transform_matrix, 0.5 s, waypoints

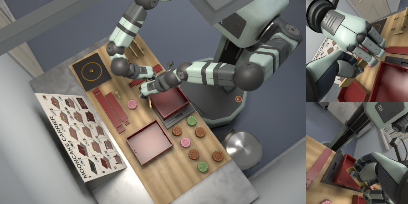R 493 -111 183, 1 0 -100, -87 50 0, 10, tips 14 30 104, 19 53 104, 5 52 102, -10 61 102. L 531 -55 174, 1 -3 -100, -78 63 -3, 0, tips 14 -35 104, 18 -48 104, 4 -47 102, -10 -56 102. Base. Camera 806 310 1351, -21 -26 -94, -72 69 -3
right matrix: -0.499 -0.867 0.006 0.493 -0.867 0.499 0.002 -0.111 -0.004 -0.004 -1.000 0.183; gripper: 0.010; thumb: 0.014 0.030 0.104; index: 0.019 0.053 0.104; middle: 0.005 0.052 0.102; ring: -0.010 0.061 0.102
left matrix: -0.628 -0.778 0.008 0.531 -0.778 0.627 -0.034 -0.055 0.021 -0.028 -0.999 0.174; gripper: 0.000; thumb: 0.014 -0.035 0.104; index: 0.018 -0.048 0.104; middle: 0.004 -0.047 0.102; ring: -0.010 -0.056 0.102
base: 0.000 0.000 0.000

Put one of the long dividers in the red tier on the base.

right matrix: -0.514 -0.858 0.005 0.493 -0.858 0.514 0.002 -0.112 -0.004 -0.003 -1.000 0.206; gripper: 0.022; thumb: 0.013 0.022 0.105; index: 0.018 0.057 0.105; middle: 0.004 0.057 0.105; ring: -0.010 0.058 0.102
left matrix: -0.624 -0.782 0.000 0.529 -0.781 0.624 -0.029 -0.053 0.022 -0.018 -1.000 0.181; thumb: 0.016 -0.051 0.097; index: 0.017 -0.040 0.100; middle: 0.004 -0.041 0.099
